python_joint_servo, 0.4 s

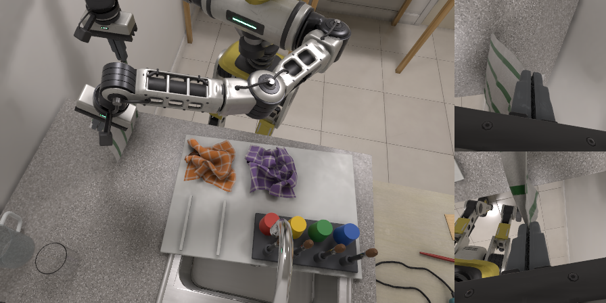R joints 146 52 -123 112 -56 91 30, 363 -232 425, 0 0 -100, 37 -93 0, 2. L joints 97 -7 -74 47 93 -76 -104, 555 -148 402, 18 -48 -86, 32 -79 52, 2. Torso joints 445. Base. Camera 730 300 1011, -41 -22 -89, -52 85 3
right.servo_j([2.542, 0.902, -2.148, 1.963, -0.972, 1.593, 0.519])
right.gripper.move(0.002)
left.servo_j([1.700, -0.125, -1.289, 0.818, 1.624, -1.329, -1.810])
left.gripper.move(0.002)
torso.move(0.445)
base.move(0.000, 0.000, 0.000)

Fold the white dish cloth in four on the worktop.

right.servo_j([2.528, 0.881, -2.163, 2.036, -0.981, 1.521, 0.615])
right.gripper.move(0.001)
left.servo_j([1.667, -0.090, -1.305, 0.881, 1.608, -1.333, -1.829])
left.gripper.move(0.001)
